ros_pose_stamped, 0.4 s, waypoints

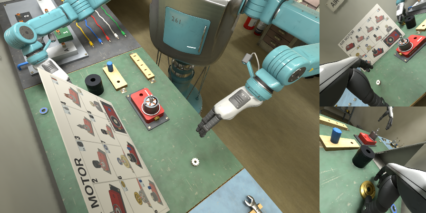R 602 -297 18, 0 0 -100, 27 96 0, 31, tips 15 15 108, 16 79 109, 6 43 74. L 556 247 143, 1 0 -100, -83 55 0, 96, tips 15 12 123, 24 -106 124, 6 -107 125. Base. Camera 879 171 621, -52 -17 -84, -42 91 8
right_pose: {position: {x: 0.6022, y: -0.2969, z: 0.0183}, orientation: {x: -0.137, y: -0.991, z: -0.002, w: 0.002}}
right_gripper: {position: 0.0314}
right_thumb: {thumb_x: 0.0154, thumb_y: 0.0146, thumb_z: 0.1081}
right_index: {index_x: 0.0158, index_y: 0.0787, index_z: 0.1087}
right_middle: {middle_x: 0.0061, middle_y: 0.0434, middle_z: 0.0743}
left_pose: {position: {x: 0.5560, y: 0.2468, z: 0.1431}, orientation: {x: -0.473, y: 0.881, z: -0.001, w: 0.002}}
left_gripper: {position: 0.0960}
left_thumb: {thumb_x: 0.0148, thumb_y: 0.0120, thumb_z: 0.1226}
left_index: {index_x: 0.0240, index_y: -0.1057, index_z: 0.1240}
left_middle: {middle_x: 0.0061, middle_y: -0.1066, middle_z: 0.1252}
base: {forward: 0.0000, left: 0.0000, turn_left: 0.000}

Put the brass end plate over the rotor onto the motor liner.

right_pose: {position: {x: 0.6029, y: -0.2974, z: 0.0029}, orientation: {x: -0.134, y: -0.991, z: 0.001, w: 0.000}}
right_gripper: {position: 0.0317}
right_thumb: {thumb_x: 0.0154, thumb_y: 0.0143, thumb_z: 0.1079}
right_index: {index_x: 0.0158, index_y: 0.0788, index_z: 0.1087}
right_middle: {middle_x: 0.0063, middle_y: 0.0434, middle_z: 0.0751}
left_thumb: {thumb_x: 0.0148, thumb_y: 0.0121, thumb_z: 0.1226}
left_index: {index_x: 0.0236, index_y: -0.1051, index_z: 0.1241}
left_middle: {middle_x: 0.0061, middle_y: -0.1067, middle_z: 0.1252}
base: {forward: 0.0001, left: 0.0001, turn_left: 0.000}
